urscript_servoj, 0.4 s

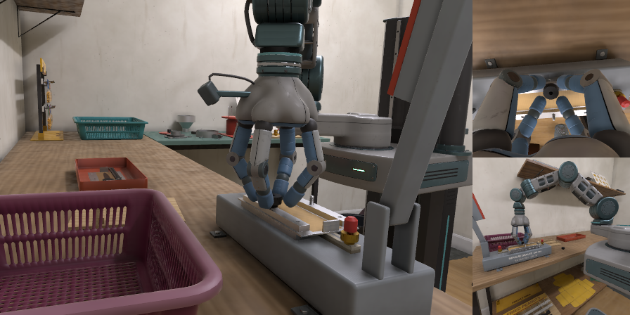R joints 33 -78 41 75 0 64 -166, 533 243 101, -1 0 -100, -85 -52 1, 32, tips 0 -25 157, 26 0 157, 0 25 157, -25 0 157. Torso joints 532. Camera 871 664 230, -54 -83 -15, -84 54 3
servoj([0.5721, -1.3534, 0.7200, 1.3109, -0.0041, 1.1170, -2.9030])
rq_move(205)
set_thumb([0.000, -0.025, 0.157])
set_index([0.026, 0.000, 0.157])
set_middle([0.000, 0.025, 0.157])
set_ring([-0.025, 0.000, 0.157])
set_torso([0.532])

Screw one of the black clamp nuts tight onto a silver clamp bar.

servoj([0.5758, -1.3556, 0.7181, 1.3146, -0.0119, 1.1066, -2.8774])
rq_move(219)
set_thumb([0.000, -0.021, 0.157])
set_index([0.022, 0.000, 0.157])
set_middle([0.000, 0.021, 0.157])
set_ring([-0.020, 0.000, 0.157])
